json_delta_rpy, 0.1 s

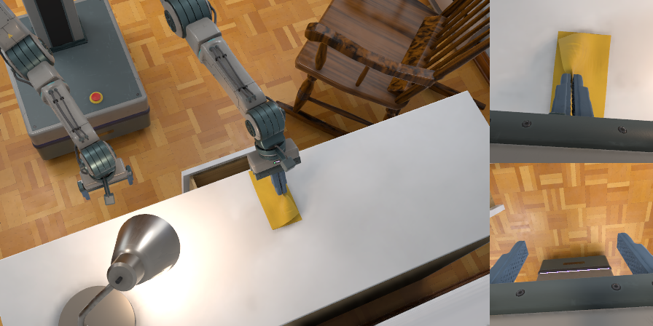R 692 -22 660, 0 0 -100, 0 -100 0, 110. L 928 356 886, 50 9 -86, 0 -99 -10, 2. Camera 1299 -22 2216, -32 22 -92, 39 92 9

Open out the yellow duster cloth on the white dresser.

{"left": {"position": {"x": -0.1, "y": -6.9, "z": 5.6}, "rotation": {"roll": 2.1, "pitch": 0.0, "yaw": 0.0}, "grip": 0.03}}
